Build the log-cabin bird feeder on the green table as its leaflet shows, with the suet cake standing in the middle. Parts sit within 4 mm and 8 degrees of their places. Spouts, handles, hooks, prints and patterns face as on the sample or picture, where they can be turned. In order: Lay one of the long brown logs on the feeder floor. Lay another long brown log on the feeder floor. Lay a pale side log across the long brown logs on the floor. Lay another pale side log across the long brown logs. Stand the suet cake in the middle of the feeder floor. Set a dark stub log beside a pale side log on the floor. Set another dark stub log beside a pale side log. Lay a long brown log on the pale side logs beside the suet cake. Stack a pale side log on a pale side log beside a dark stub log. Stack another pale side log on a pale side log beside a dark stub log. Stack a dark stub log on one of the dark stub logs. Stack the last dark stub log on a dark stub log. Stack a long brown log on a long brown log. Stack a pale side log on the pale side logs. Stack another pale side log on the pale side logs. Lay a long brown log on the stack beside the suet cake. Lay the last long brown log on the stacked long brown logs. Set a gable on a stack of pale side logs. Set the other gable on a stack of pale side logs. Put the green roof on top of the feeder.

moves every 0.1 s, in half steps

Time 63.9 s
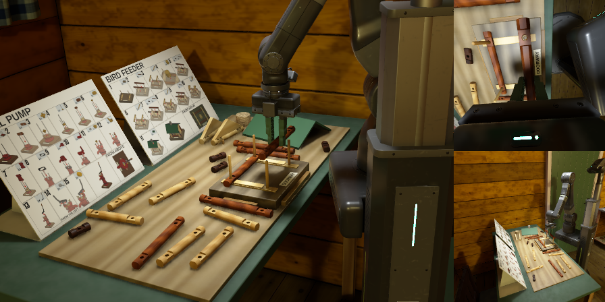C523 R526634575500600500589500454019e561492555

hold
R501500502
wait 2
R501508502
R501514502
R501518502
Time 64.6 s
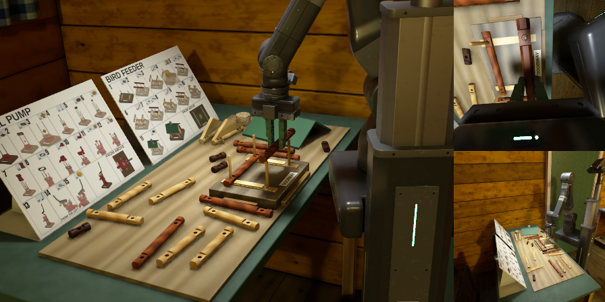C523 R526636575500600500589500454019e558493555

R503520500
R503524500
R503530500
R501540502
R501548502
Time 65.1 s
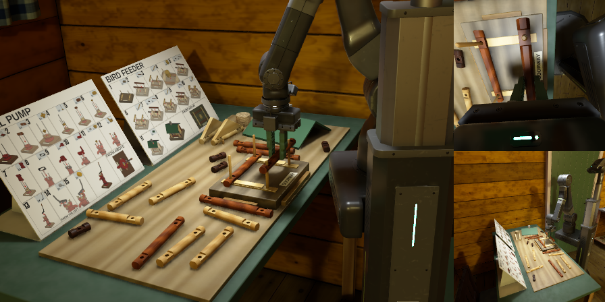C523 R526644575500600500589500454019e547497557

R503550500
R503546500
R503536500
R503524500
R500514500
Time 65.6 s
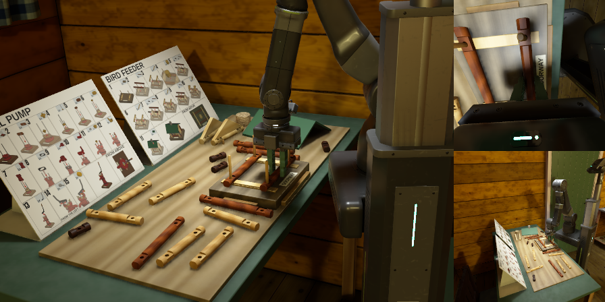C523 R526655575500600500589500454019e531506559

R500508500
hold
hold
R503500500500500500521
hold
hold
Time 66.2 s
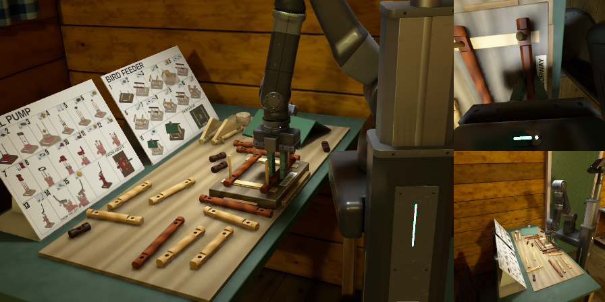C523 R526656575500600500589500454021e529506559

hold
R501500502
hold
R500498500
R502484499
R499468496
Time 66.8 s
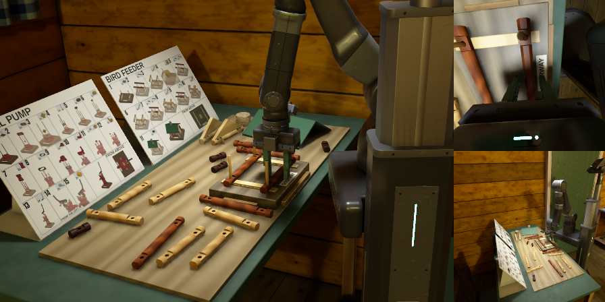C523 R526655575500600500589500454040e531505558

R487452474
R471444451
R458452428500502500500
R450468415
R448482409500502500500
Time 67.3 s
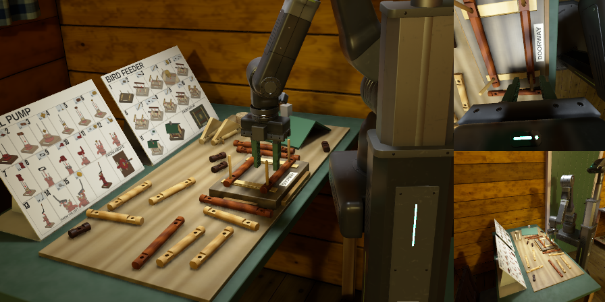C523 R517643560500600500588500453040e546497547

R446492407
R446498407497502500500
R445502408
R445508408498502501500
R446512407
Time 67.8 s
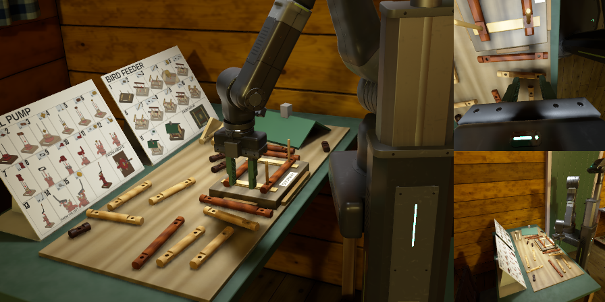C523 R501642534500600500587500451040e542501533

R448516409500502500500
R447520412
R453524422498502501500
R462526436
R475526456
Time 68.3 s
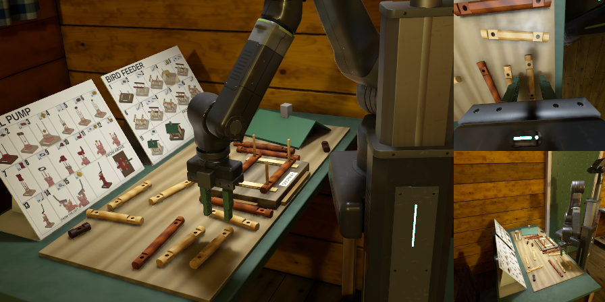C523 R488648511500600501587500450040e534510519

R486522476
R494514489
R498508497
hold
hold
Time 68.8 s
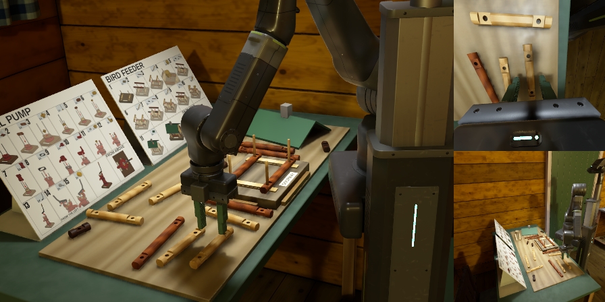C523 R485652508500600500587500450040e530513516

hold
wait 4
R503510500
R503522500
R503532500
R502536499
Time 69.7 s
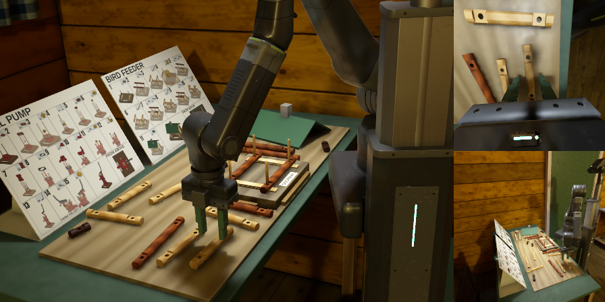C523 R485657507500600500587500450040e528516514

R502530499
R503522500
R504514502
R502508503
R501502502
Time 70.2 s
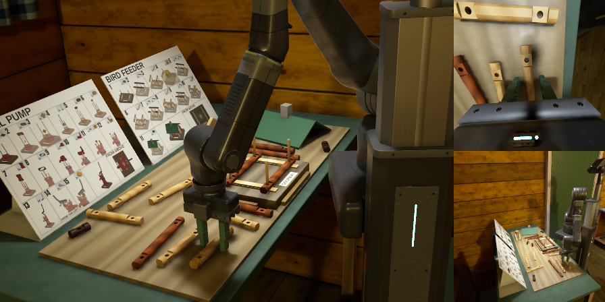C523 R486663507500600500587500450040e524520512

hold
hold
hold
R501498502500500500476
hold
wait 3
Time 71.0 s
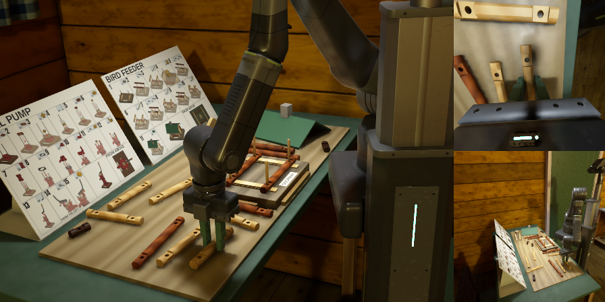C523 R486663507500600500587500450019e524520512

hold
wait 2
R501492502500500500496
R501478502
R504456505498496501500
R507436512500486500500
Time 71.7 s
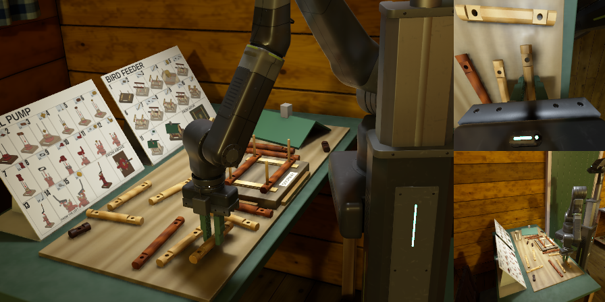C523 R486658507500600500587500451019e527516514

R508432519500476500500
R509440524500470500500
R511448530500466500500
R512454534500464500500
R513458538500462500500
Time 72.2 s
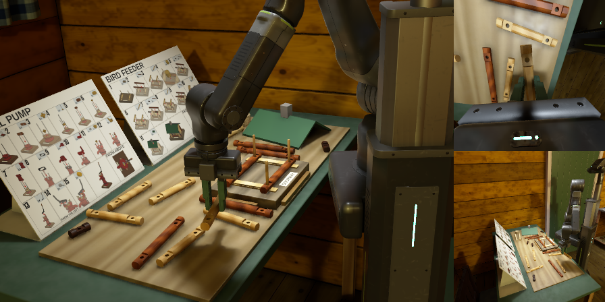C523 R488642514499600500598500478019e538505523

R515460542502464499500
R516464543502464499500
R516466543500464500500
R517470548500464500500
R516472549500464500500
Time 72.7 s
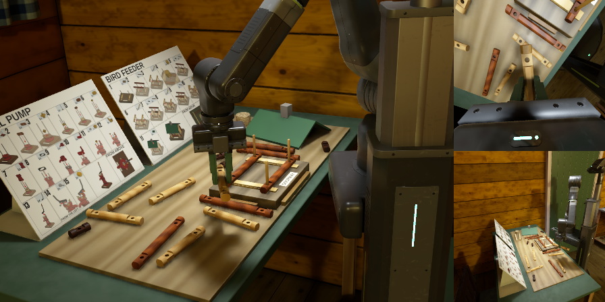C523 R492632526500600500599500514019e546499533

R517474550500464500500
R520476551500464500500
R520480551500464500500
R518482552502464499500
R517484553502464499500
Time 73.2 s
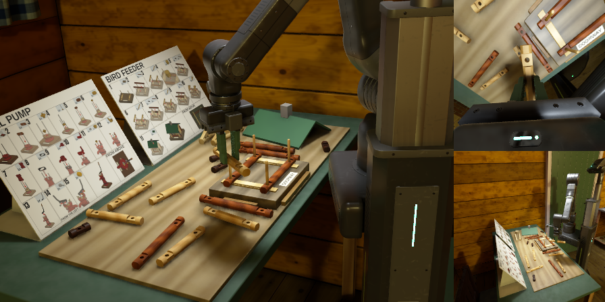C523 R497626540500600500588500547019e554495541

R520488553500462500500
R521492555500462500500
R519494556500464500500
R518498555500464500500
R520504553501464502500
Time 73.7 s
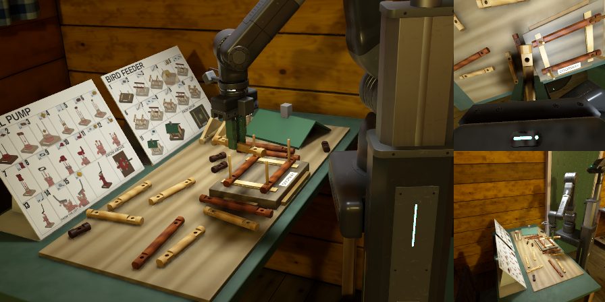C523 R501625555500600499566500575019e558493547

R520512553501466502500
R518522552502470499500
R515530542502476499500
R510532525
R507526512500496500500
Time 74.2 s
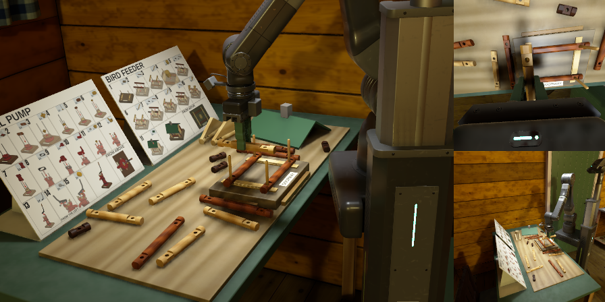C523 R505631566500600500547500588019e552494551

R505516506
R502508503
hold
hold
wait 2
R502506499
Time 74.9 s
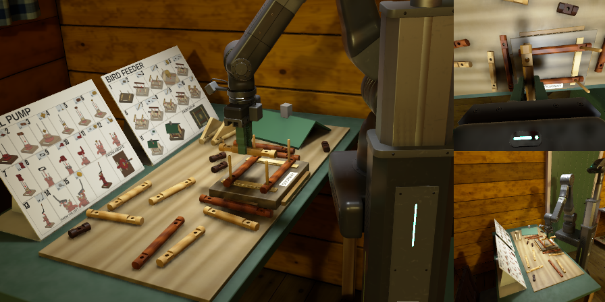C523 R506634567501600500546500589019e550495551

R502512499
R500516500
R501518502
R503522500
R503526500
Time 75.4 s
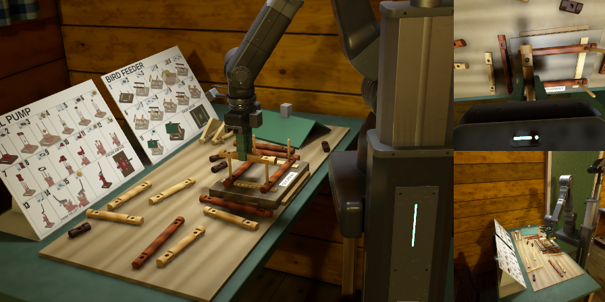C523 R505639567501600500546500589019e545498551

R503536500
R501544502
R501546502
R503542500
R503530500
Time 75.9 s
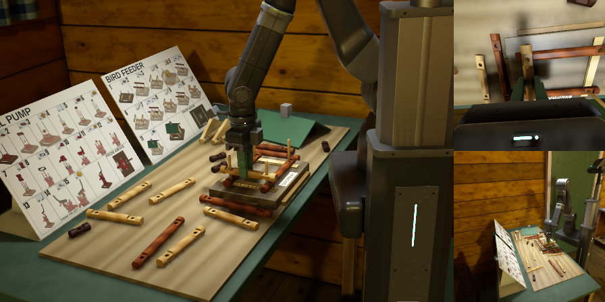C523 R506650567501600500546500589019e532504551

R501520502
R501512502
R501508502
hold
R503500500
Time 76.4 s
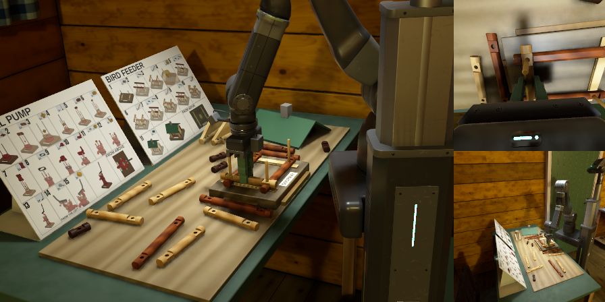C523 R506654567500600500546500589019e529507551

hold
hold
R501500502500500500521
hold
hold
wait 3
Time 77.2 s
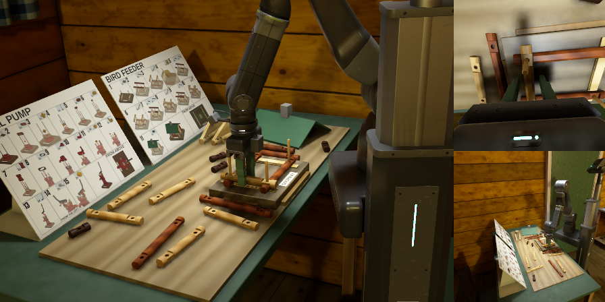C523 R505654567501600500546500589040e529507551

R502492499
R502478499
R500456500
R492430499
R474420493501498502500
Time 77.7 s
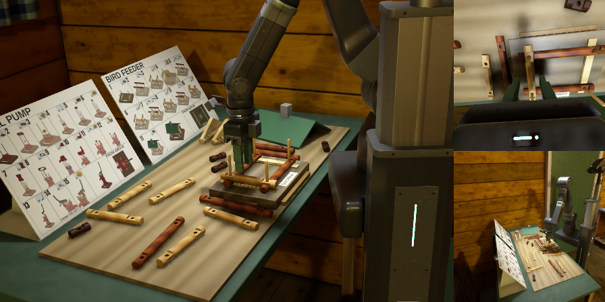C523 R504642566500600500546500589040e538501551

R448426486
R425442480500498500500
R413460477499496498500
R406476475
R403488475498496501500
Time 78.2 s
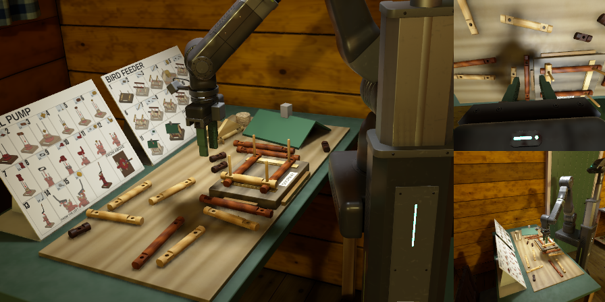C523 R481630560501600500543500590040e541500549

R402498473
R402504473500496500500
R403510475
R403516475500498503500
R405522474500496503500
